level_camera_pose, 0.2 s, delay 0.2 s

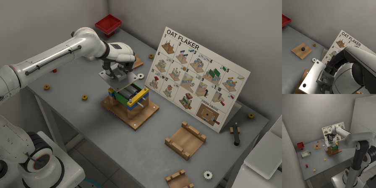R -114 1041 954, -2 100 -1, 78 2 63, 34, tips 21 38 176, 34 93 178, 9 93 177, -14 60 79, -31 59 72. Base. Camera 2101, -1 78 63, 100 2 0
R472760488498600499578502563034t500500500i500500500m500500500r500500500l500500500 B500500500

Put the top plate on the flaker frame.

R482765482500600500568500573019t503528492i498485496m499487495l501500500
